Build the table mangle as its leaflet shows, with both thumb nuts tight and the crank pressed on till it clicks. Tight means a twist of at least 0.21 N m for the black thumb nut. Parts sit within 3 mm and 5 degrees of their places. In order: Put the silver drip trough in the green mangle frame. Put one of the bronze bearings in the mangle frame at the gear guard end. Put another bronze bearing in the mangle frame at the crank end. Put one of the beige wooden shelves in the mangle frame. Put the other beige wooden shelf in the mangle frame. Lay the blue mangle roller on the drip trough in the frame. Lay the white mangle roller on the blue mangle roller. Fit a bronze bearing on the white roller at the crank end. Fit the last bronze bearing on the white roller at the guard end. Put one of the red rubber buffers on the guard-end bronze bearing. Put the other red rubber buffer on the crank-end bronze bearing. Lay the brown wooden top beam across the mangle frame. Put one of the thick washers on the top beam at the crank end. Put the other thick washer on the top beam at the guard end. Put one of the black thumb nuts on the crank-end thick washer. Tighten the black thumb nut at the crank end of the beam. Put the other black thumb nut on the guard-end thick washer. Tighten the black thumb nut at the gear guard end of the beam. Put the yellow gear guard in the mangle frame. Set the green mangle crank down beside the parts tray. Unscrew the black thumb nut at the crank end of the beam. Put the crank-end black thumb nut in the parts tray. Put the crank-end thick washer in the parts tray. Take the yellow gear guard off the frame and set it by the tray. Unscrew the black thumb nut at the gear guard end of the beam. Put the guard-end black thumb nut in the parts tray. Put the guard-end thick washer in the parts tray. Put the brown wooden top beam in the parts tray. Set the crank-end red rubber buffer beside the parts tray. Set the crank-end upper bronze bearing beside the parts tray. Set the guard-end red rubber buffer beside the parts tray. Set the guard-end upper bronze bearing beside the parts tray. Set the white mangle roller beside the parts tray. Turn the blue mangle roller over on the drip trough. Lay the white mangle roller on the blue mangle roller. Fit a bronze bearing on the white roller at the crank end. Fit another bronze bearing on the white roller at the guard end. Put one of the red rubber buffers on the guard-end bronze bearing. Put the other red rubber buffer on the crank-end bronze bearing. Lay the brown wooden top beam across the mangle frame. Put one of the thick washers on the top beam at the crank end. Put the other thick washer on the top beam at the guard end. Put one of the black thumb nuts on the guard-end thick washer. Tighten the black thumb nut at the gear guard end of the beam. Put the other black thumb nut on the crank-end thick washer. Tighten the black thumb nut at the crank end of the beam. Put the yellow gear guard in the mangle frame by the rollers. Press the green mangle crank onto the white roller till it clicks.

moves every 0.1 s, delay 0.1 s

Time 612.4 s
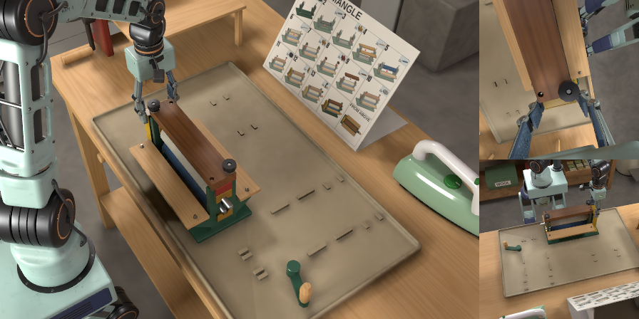C548 R447737501499600500418499443067e415622433

R500505500
R500504500
R500502500
R500501500
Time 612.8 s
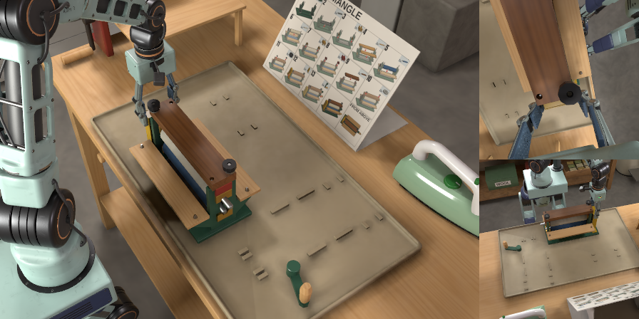C548 R447739501499600499418499443067e415622434

hold
hold
R500500500500500500514
R500500500500500500513
hold
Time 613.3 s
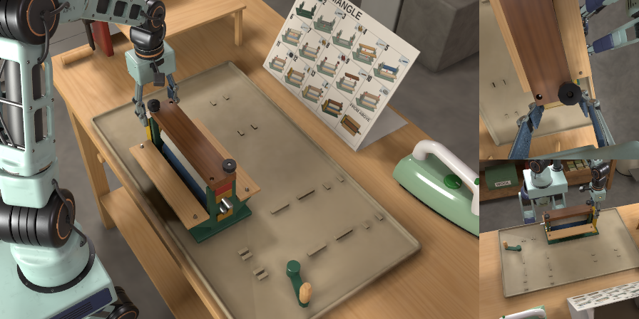C548 R447739501499600499418499443069e415622434

hold
hold
hold
R500495500
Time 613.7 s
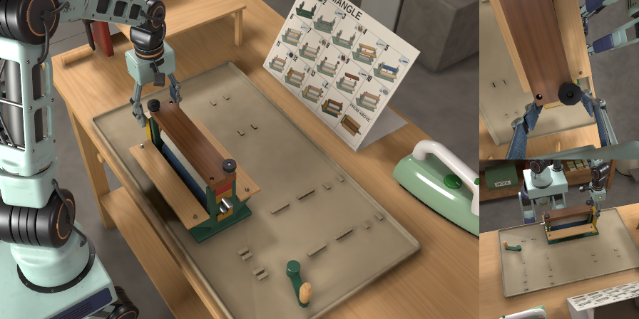C548 R447739501499600499418499443080e415622434

R500485500
R500471499
R500458499
R502450498499501499500
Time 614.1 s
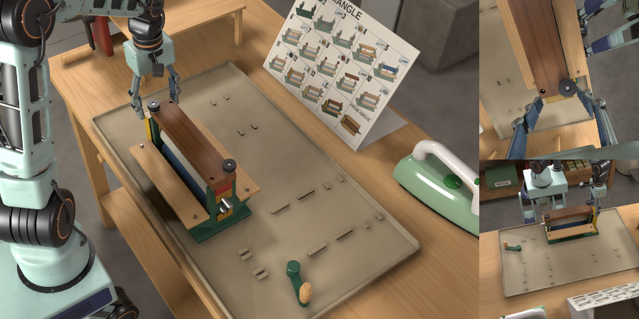C548 R447727501499600500418499443081e414620429

R505448494497502498500
R513455485496503498466
R524468473495503498500
R533483464495504498500
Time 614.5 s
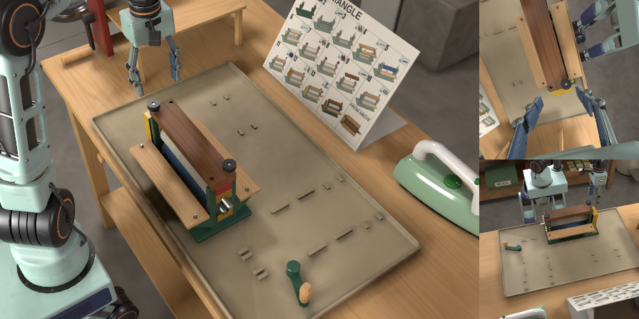C548 R455707493503600494415500447065e413618421

R537496460495504497500
R537504459494503497500
R537507459495503497500
R536508459495504498500
